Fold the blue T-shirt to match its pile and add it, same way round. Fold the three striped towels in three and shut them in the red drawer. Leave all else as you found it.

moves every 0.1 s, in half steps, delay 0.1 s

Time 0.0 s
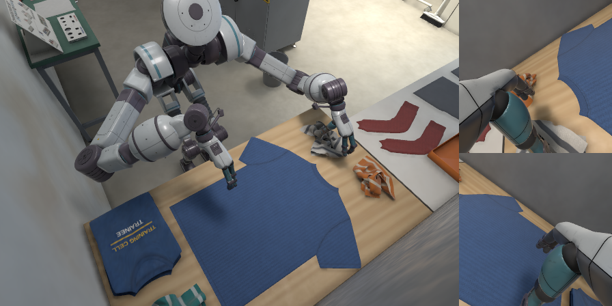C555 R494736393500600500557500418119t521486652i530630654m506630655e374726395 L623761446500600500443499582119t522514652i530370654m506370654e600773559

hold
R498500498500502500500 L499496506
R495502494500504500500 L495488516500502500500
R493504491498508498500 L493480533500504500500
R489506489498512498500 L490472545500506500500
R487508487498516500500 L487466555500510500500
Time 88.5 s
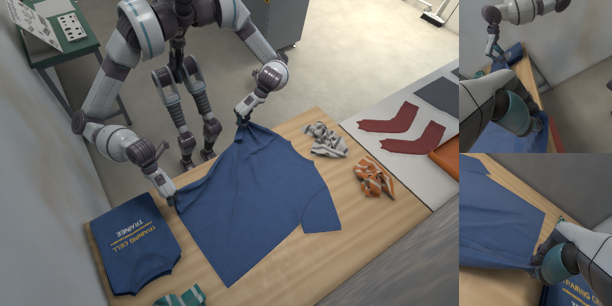C555 R440767380500600500557500418000t520553653i532563655m506561653e336749464 L517758474500600500581500559001t520456654i528435655m505436655e566760578

R484516520 L469538533
R484516520 L469536535
R482516522 L467534537
R482514522 L467530537e474510549
R482514522 L471526535e476510546
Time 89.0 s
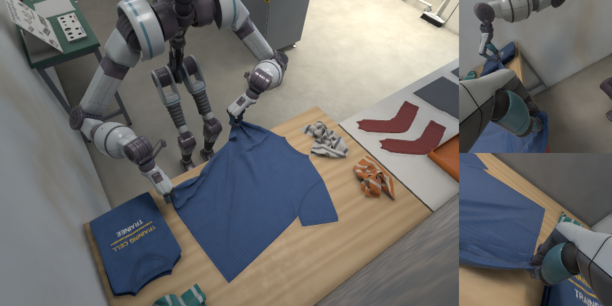C555 R435772385500600500557500418000t520553653i532563655m506561653e332749472 L509767483500600500581500559001t520456654i528435655m505436655e561762590

R484512520 L475524530e482506542
R489510515 L478520524500500500500e487504533
R493506511 L486514517e492502523
R495506507 L493506511
hold
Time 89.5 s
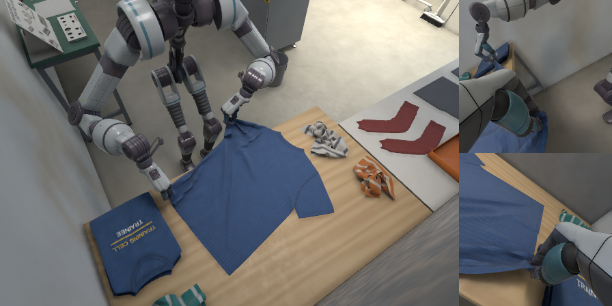C555 R432774390500600500557500418000t520553653i532563655m506561653e328749478 L503773490500600500580500559001t520456654i528435655m505436655e557764600

hold
hold
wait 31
R498500504 L500498500
R495500509 L500496500
R489502513 L500494500
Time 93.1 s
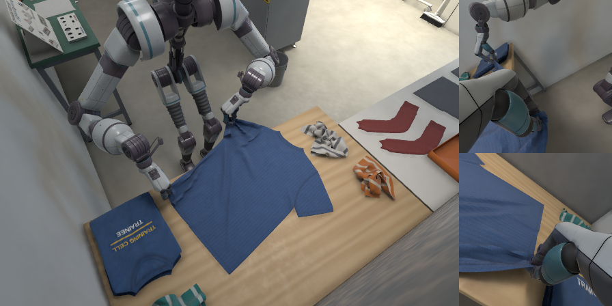C555 R431775390500600500557500418000t520554653i532563655m506561653e328749478 L502773491500600500581500559001t520456654i528435655m505435655e557764600

R486502517 L500492500
R484504522 L502492500
R484504524 L502490500
R484504522 L502490500
R486502519 L502492500
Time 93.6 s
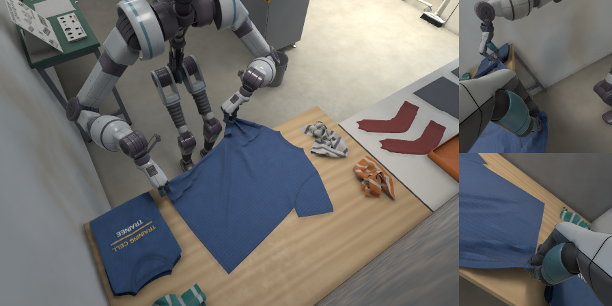C555 R428776395500600500557500418000t520554653i532563655m506561653e325748484 L503771491500600500581500559001t520456654i528435655m505435655e558763599

R487502515 L500494500
R491502511 L500496500
L500496500
hold
R500500500
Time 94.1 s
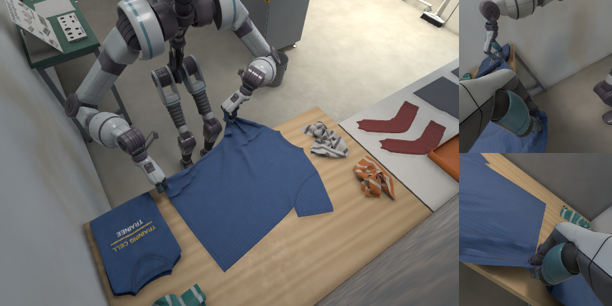C555 R425776398500600500557500418000t520554653i532563655m506561653e322747489 L503770491500600500581500559001t520456654i528435655m505435655e558763598

hold
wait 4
R500496500 L504492498
R502492498 L507484493
R504488496 L513474487
R506486495 L515468485
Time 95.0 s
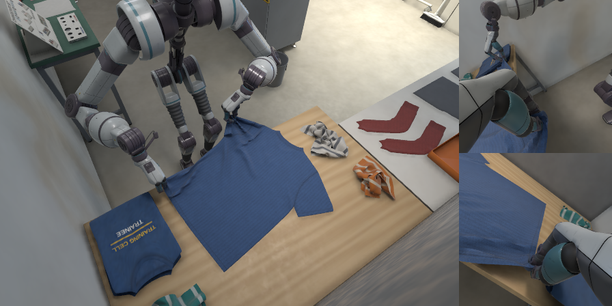C555 R425775398500600500557500418000t520554653i532563655m506561653e322747488 L504768490500600500581500559001t520456654i528435655m505435655e559763597

R507484493 L520462480
R507482489 L524462476
R509482487 L527462471e516494456
R513484487 L529466469e514494457
R515484485 L529470467e516492458
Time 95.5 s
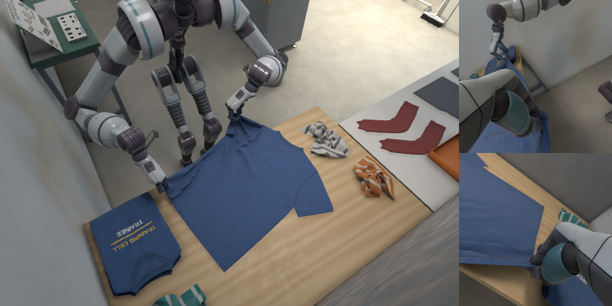C555 R427771396500600500557500418000t520554653i532563655m506561653e323746483 L509758484500600500581500559001t520456654i528435655m505436655e564761587

R514484483 L531474465e518490458
R516486480 L533476463e518490460
R518488478 L535478463e517488462
R520488476 L535480463e515488464
R522488474 L535482463e513488467
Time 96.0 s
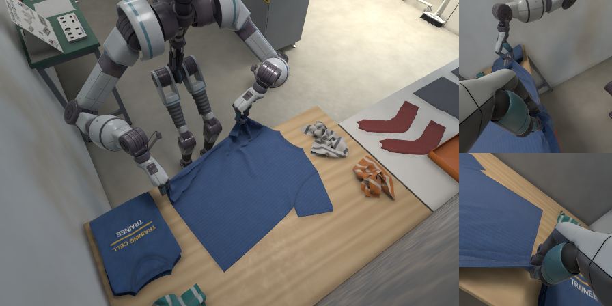C555 R431767391500600500557500418000t520554653i532563655m506561653e327746475 L518751475500600500581500559001t520456654i528435655m505435655e568758576

R522492476 L533488465e511492469
R520492478 L529492467
R514494483 L522496474
R509496487 L516496482
R506498495 L507498491
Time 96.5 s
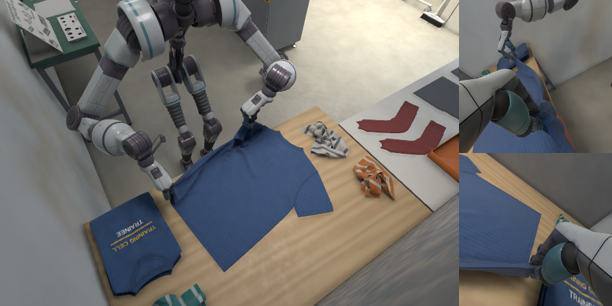C555 R436765385500600500557500418000t520554653i532563655m506561653e331746467 L526749466499600500581500559001t520456654i528435655m505436655e571756568

R502498500
L500500500
hold
hold
hold
